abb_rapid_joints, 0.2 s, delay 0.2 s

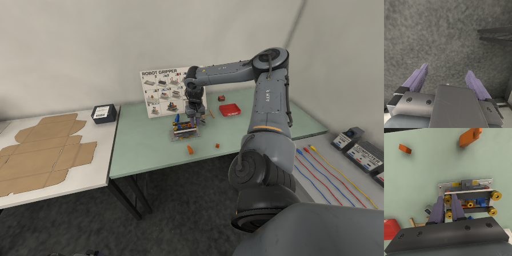R joints 37 117 -60 98 -67 19 145, 217 -692 890, 0 0 -100, 91 42 0, 20. L joints 27 -12 -37 83 18 -113 22, 487 -49 775, 0 0 -100, 0 -100 0, 94. Torso joints 310. Base. Head -84 44. Camera 168 -82 1447, 8 -72 -69, -99 -10 0
T_ROB_R: MoveAbsJ [36.6,117.3,-60.1,97.7,-67.0,18.6,145.5], vmax, fine, tool0;
T_ROB_R: g_MoveTo 19.5;
T_ROB_L: MoveAbsJ [27.3,-12.5,-37.1,83.4,18.1,-113.5,21.6], vmax, fine, tool0;
T_ROB_L: g_MoveTo 94.0;
Set_torso [309.6];
Set_base [0.0,0.0,0.0];
Set_head [-84.0,43.9];

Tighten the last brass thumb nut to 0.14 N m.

T_ROB_R: MoveAbsJ [40.3,116.2,-61.4,97.2,-69.7,17.1,169.7], vmax, fine, tool0;
T_ROB_R: g_MoveTo 0.3;
